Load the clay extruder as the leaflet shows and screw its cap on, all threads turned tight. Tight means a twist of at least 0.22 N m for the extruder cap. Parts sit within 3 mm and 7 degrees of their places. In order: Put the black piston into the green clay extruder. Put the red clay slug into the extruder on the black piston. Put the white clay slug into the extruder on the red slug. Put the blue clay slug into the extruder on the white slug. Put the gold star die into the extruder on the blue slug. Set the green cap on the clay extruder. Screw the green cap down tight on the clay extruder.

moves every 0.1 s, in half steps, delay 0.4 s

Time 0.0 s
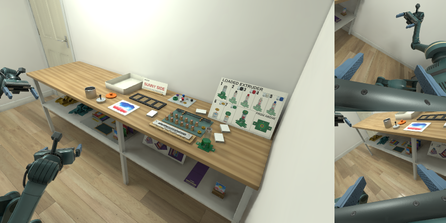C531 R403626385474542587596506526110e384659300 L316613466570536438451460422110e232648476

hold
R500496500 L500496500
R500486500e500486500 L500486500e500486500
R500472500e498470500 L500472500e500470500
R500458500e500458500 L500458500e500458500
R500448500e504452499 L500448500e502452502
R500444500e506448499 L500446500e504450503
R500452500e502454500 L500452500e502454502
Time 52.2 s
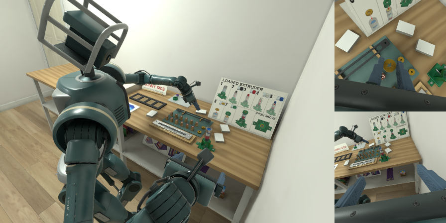C531 R529593336544542580586506449110e455626290 L559640498559580503505500400026e463608534

L513492401500522500500e549506455
L511502412500520498500
L511508418500518498500
L510514426498514500500
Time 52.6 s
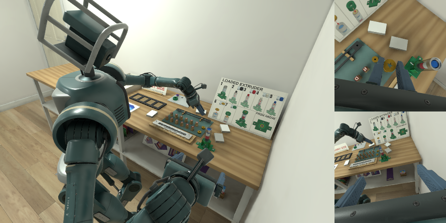C531 R529593336544542580586506449110e455626291 L562634475559581493488500401026e475608526

L507514447498510500500
L503510465500508500500
hold
L501500496
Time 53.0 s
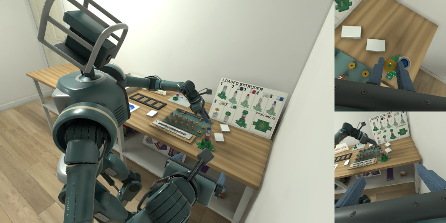C531 R529593336544542580586506449110e455626290 L565635453557580484472500404026e486610515

hold
hold
L498508500
L498514500
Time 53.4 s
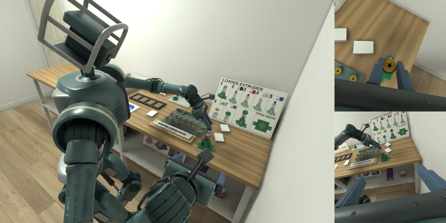C531 R529593336544542580586506449110e455626290 L566636447556580481468500405026e488611512

L500514500
L500510500
hold
L500502500500500500514
hold
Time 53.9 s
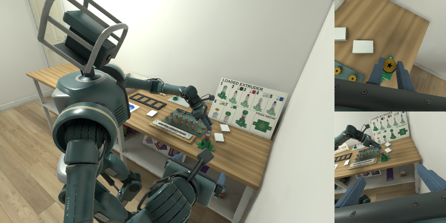C531 R529593336544542580586506449110e455626290 L566638447556580481468500405026e487612512

L500500500
hold
hold
hold
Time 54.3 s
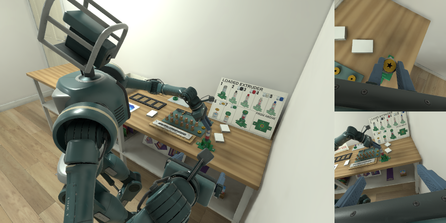C531 R529593336544542580586506449110e455626290 L566639447556580481468500405031e487612512

L498484502
L497470510500498500516
L491466540500492500500
L483478571500486500500
L478492594500480500500
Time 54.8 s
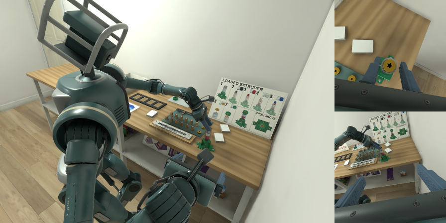C531 R529593336544542580586506449110e455626290 L566639447556580481468500405040e487612512

L475506602500478500500
L474516608500478500500
L474520606500478500500
L474522606500478502500
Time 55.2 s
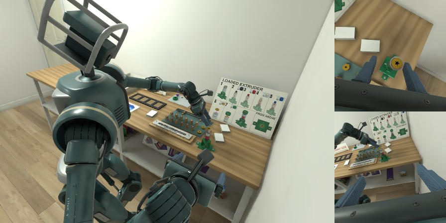C531 R529593336544542580586506449110e455626290 L564633455558580484474500404056e484610517

L475522604500480502500
L474522606500478500500
L474522606500478500500
L474522608500478500500e438472532
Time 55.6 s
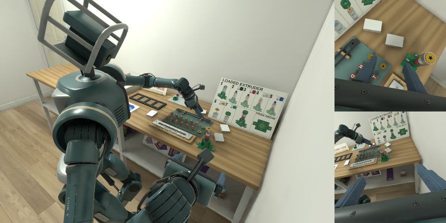C531 R529593336544542580586506449110e455626290 L557636480560580495491500400056e468609531

L474522606500478500500
L474522606500478500500
L473522604500478502500
L472522607500478500500
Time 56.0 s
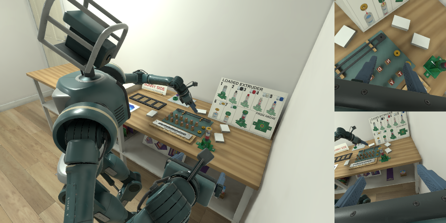C531 R529593336544542580586506449110e455626290 L552641503559580504507500400056e454605539

L472522609500478500500
L472522607500478500500
L473522604500480500500
L472522607502478500500
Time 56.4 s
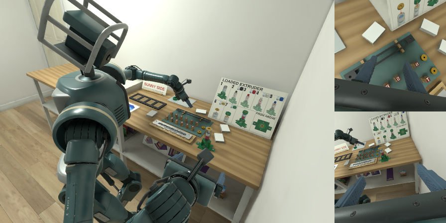C531 R529593336544542580586506449110e455626291 L547645522558580512521500402056e445601542

L472522607502478502500
L471522605500478502500
L471522605500478500500
L471520605500478500500
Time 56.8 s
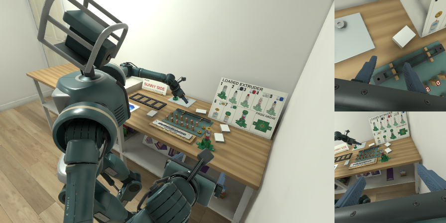C531 R529593336544542580586506449110e455626291 L540650548555580522538499408056e435596545

L473520602502480500500
L476518592502482500500
L478516578500484500500
L485510554500488500500
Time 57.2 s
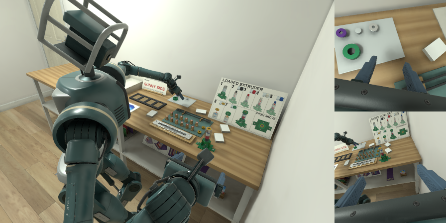C531 R529593336544542580586506449110e455626291 L535654568551580530551500414056e433595545

L491506536500492500500
L496502515
hold
L500500500
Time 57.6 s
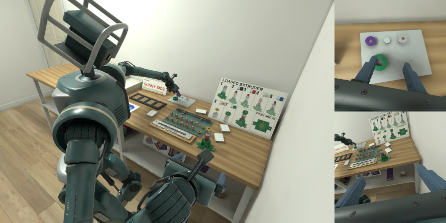C531 R529593336544542580586506449110e455626291 L529658587547580537562500422056e434596545

hold
L500502500500498500500
L502508500500492500500
L502516500500484500500
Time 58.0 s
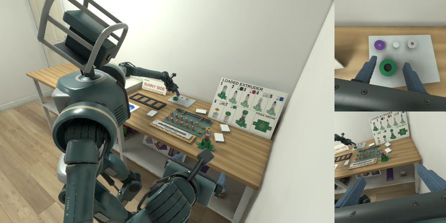C531 R529593336544542580586506449110e455626291 L528659592545580538565500424056e435597545

L500522500502478500500
L498524500502476500500
L500526500500484500500
L500526500
L500524500
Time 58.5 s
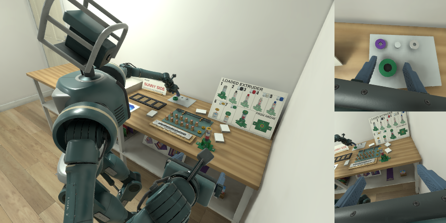C531 R529593336544542580586506449110e455626291 L528661592542580542571500429056e436598544

L500520500e506500499
L498510500
hold
hold
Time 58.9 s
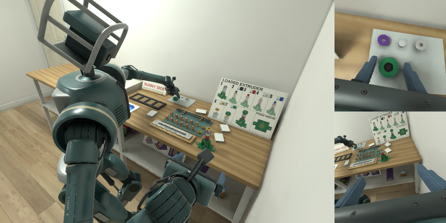C531 R529593336544542580586506449110e455626291 L528667592538580546577500436056e439602543

L500500500500500500484
hold
hold
hold
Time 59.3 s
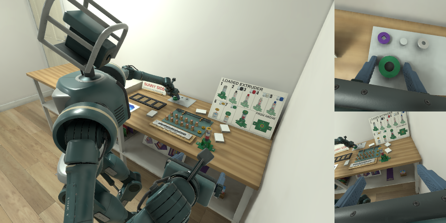C531 R529593336544542580586506449110e455626290 L528668592538580546577500436056e439601543

hold
L500502500500500500496
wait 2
L500484500
L502466498
L506444483500502500500
